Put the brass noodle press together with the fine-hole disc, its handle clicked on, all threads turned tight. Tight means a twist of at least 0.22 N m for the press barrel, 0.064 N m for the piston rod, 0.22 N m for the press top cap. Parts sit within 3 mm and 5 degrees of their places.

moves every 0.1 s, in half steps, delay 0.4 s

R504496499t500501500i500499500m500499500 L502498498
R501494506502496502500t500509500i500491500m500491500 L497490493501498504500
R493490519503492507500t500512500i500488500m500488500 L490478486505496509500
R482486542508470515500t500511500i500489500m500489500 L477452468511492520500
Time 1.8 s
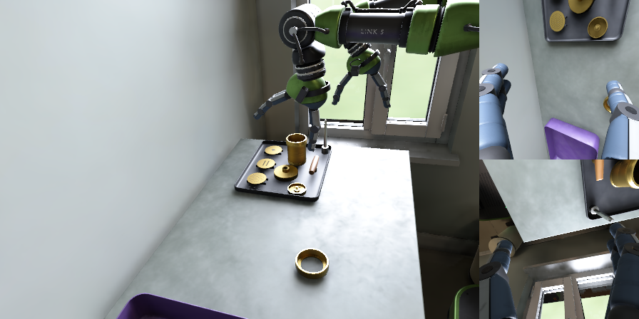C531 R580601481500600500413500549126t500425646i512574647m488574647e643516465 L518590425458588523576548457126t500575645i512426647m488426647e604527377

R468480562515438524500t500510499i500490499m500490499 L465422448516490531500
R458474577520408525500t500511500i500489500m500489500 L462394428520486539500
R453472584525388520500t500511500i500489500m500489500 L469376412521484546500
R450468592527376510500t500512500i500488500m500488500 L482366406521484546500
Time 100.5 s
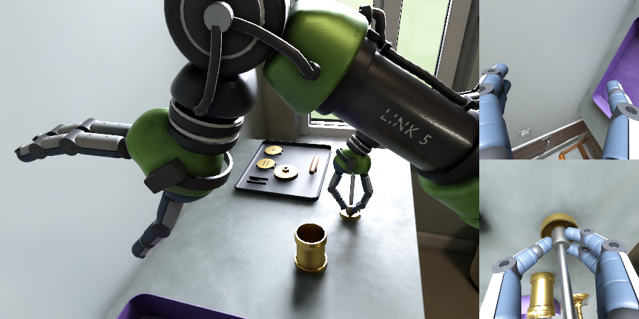C531 R556645415492594467593495463013t500484644i512516646m488514646e650559393 L458550316412546514545589492126t500575645i512426647m488426647e574552297

Rt500496499i500503499m500503499
R500498500500496502500t500494500i500505500m500507499
R500498500500478502500t500495501i500505500m500508500
R500496500500452502500m500506500
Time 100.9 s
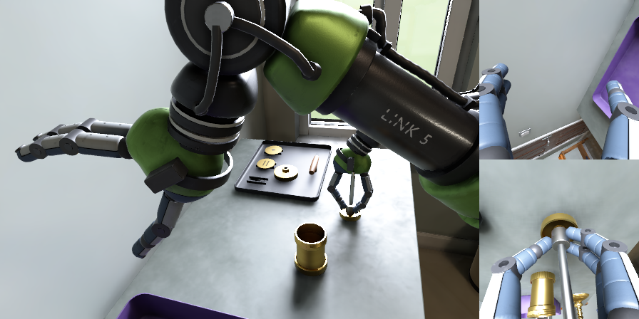C531 R556644415491594467593495463017t500483644i512517646m488516647e650559393 L458550316412546514545589492126t500575645i512426647m488426647e574552297

R498494500497414504500t500498501m500502500
R496492499497384506500
R492492497497362508500i500501501
R492492497497354508500
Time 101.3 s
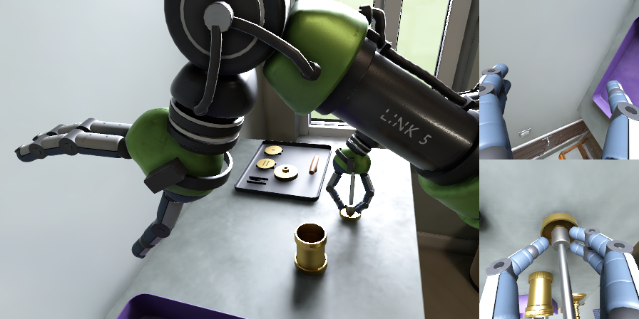C531 R556645415493594466595496468028t500477645i512522646m488523646e650559393 L458550316412546514545589492126t500575645i512426647m488426647e574552297

R495492495497350506500
R497494493497350504500
R499494492497350504500
R501494490498350502500
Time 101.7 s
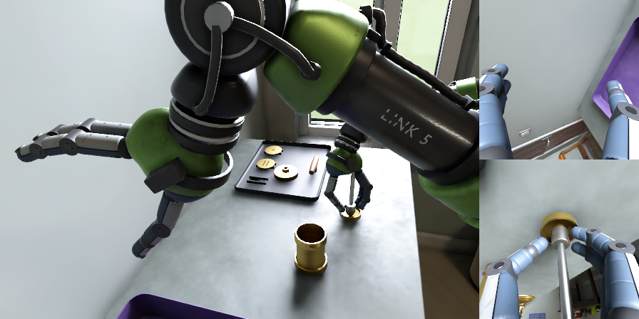C531 R556644414513594467596497529031t500476645i512524646m488524646e639558399 L458550316412546514545589492126t500575645i512426647m488426647e574552297

R501496490498350500500
R503496490498350500500
R503496490500350498500
R507496493500350498500
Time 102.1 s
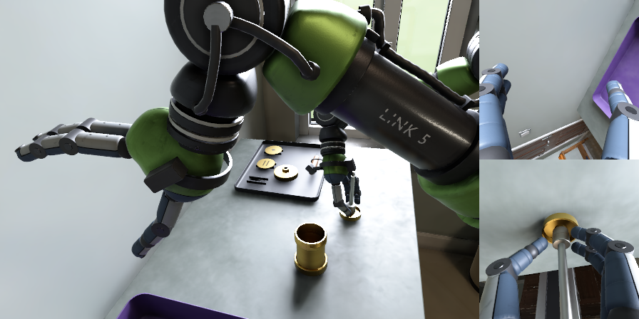C531 R556644414531594486543499590031t500476645i512524647m488524646e620553407 L458550316412546514545589492126t500575645i512426647m488426647e574552297

R507496493500350498500
R509498495498350498500
R509498495498350498500
R510498498500350498500
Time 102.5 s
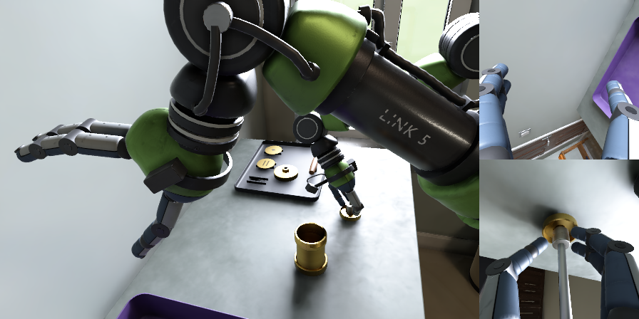C531 R556644414531594513462499593031t500476645i512524647m488524646e606548405 L458551316412546514545589492126t500575645i512426647m488426647e574552297

R510498500500350500500
R512498504500350500500
R509498505502350500500
R509496505502350500500
